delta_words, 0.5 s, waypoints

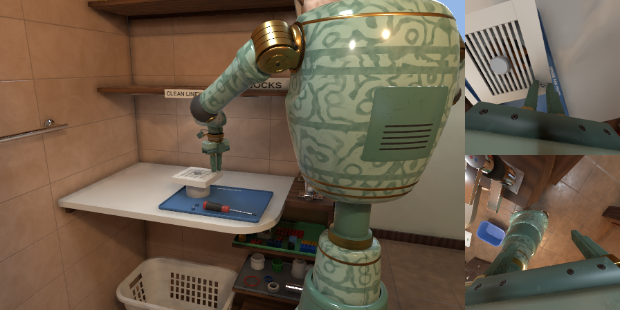R 464 313 1133, 0 100 0, 92 0 40, 110. L -70 409 1311, 0 100 2, 77 -1 64, 16. Base. Camera 514, 0 26 97, 100 0 0

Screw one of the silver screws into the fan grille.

R right 0 L left 1 ccw 69 tipright 1 B500500500
